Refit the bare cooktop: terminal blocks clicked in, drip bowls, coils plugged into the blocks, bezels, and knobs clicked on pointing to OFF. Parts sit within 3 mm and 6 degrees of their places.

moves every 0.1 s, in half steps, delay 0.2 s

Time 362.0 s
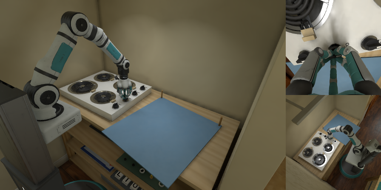C531 R474664520501600499598498478008t500487645i515493645m507513644r495507645l484495645e426531463

R501502498t498508495
R501510498t498508495m502488495
R499518498t498508495
R499522498t498508496
R499526498t498510495i493514494m500486494l515505491
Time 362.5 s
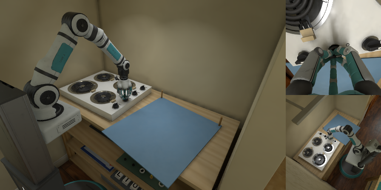C531 R474665520501600499598499478008t500487645i515493645m507513644r495507645l484495645e426532463

R499532498t500511494i485507491m492487491r510486489l516505490
R499534498t500512493i484507489m491485489r511484487l518505489
hold
R499528498
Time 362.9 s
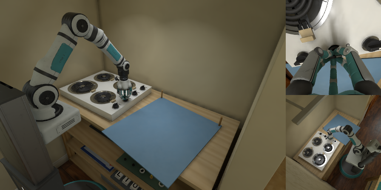C531 R474666520502600500598498478008t500488644i514493644m507513644r495508644l484495644e427533464

R499518498
R499508498
R499502498
R499496498
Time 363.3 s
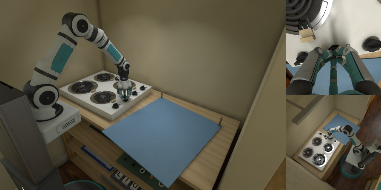C531 R474666520501600500598499478007t500488644i513493643m506513644r495508644l484495644e427533464

hold
hold
R499496498t500507496i491505495m495491494r507490493l511503494
R499494498t500501499i498501499m499498499r501498499l502501499
Rt500499500i501500500m500501500r499500500l499500500
